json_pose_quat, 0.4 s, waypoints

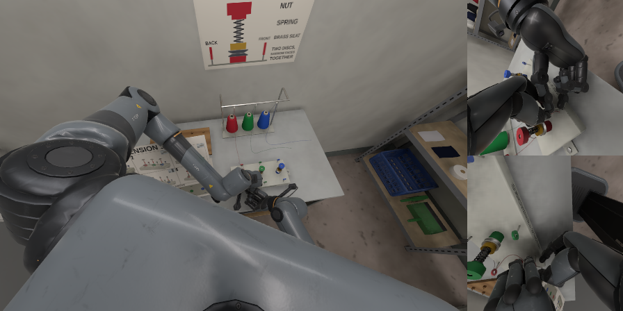R 309 42 59, 30 94 -15, -31 -5 -95, 4, tips 17 32 124, 25 62 125, 6 44 75, -13 40 66. L 345 53 55, 20 38 -90, -52 82 23, 0, tips 16 -42 123, 24 -51 125, 6 -44 69, -13 -41 61. Base. Head 22 62. Camera 111 24 741, 43 17 -88, 37 -93 0
{"right": {"position": [0.309, 0.042, 0.059], "rotation": [0.653, -0.725, 0.220, -0.010], "gripper": 0.004, "thumb": [0.017, 0.032, 0.124], "index": [0.025, 0.062, 0.125], "middle": [0.006, 0.044, 0.075], "ring": [-0.013, 0.040, 0.066]}, "left": {"position": [0.345, 0.053, 0.055], "rotation": [0.148, -0.249, 0.944, 0.161], "gripper": 0.000, "thumb": [0.016, -0.042, 0.123], "index": [0.024, -0.051, 0.125], "middle": [0.006, -0.044, 0.069], "ring": [-0.013, -0.041, 0.061]}, "base": [0.000, 0.000, 0.000], "head": [0.380, 1.083]}

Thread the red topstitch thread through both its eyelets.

{"right": {"position": [0.311, 0.054, 0.056], "rotation": [0.656, -0.722, 0.221, -0.008], "gripper": 0.005, "thumb": [0.017, 0.033, 0.124], "index": [0.025, 0.059, 0.125], "ring": [-0.013, 0.040, 0.067]}, "left": {"thumb": [0.017, -0.045, 0.122], "index": [0.023, -0.048, 0.123], "middle": [0.006, -0.044, 0.070], "ring": [-0.013, -0.041, 0.062]}}
